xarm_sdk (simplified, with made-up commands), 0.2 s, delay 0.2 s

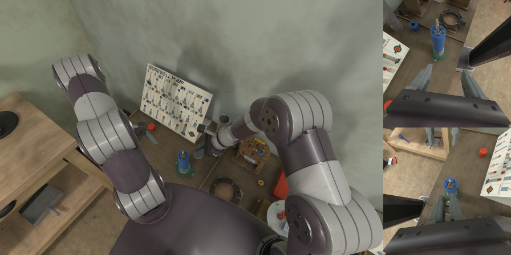R 316 142 253, -19 55 -81, 94 33 1, 16. L 258 346 220, 1 -59 -80, -100 -1 0, 70. Base. Head 24 56. Camera 6 33 924, 51 23 -83, 41 -91 0
right.set_servo_cartesian([315.7, 142.1, 253.4, 179.6, -35.6, 109.6])
right.set_gripper_position(144)
left.set_servo_cartesian([258.4, 346.3, 219.9, -179.9, -36.4, -89.3])
left.set_gripper_position(636)
base.move(0.0, 0.0, 0.0)
head.move(24.0, 56.0)

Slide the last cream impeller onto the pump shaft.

right.set_servo_cartesian([309.2, 164.1, 258.3, 179.1, -36.1, 110.9])
right.set_gripper_position(112)
left.set_servo_cartesian([248.3, 366.9, 219.8, -180.3, -36.0, -89.3])
base.move(0.0, 0.1, 0.0)
